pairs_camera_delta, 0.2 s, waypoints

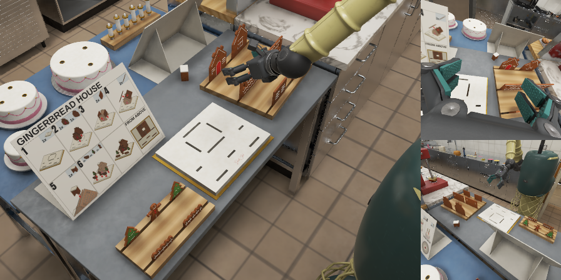R 93 -221 1228, -52 -9 85, 75 -52 41, 112. Camera 1082, -1 -65 -76

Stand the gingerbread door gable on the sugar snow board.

position x=-7 y=-17 z=+19 rotation rx=-2.8 ry=+11.4 rz=+9.4
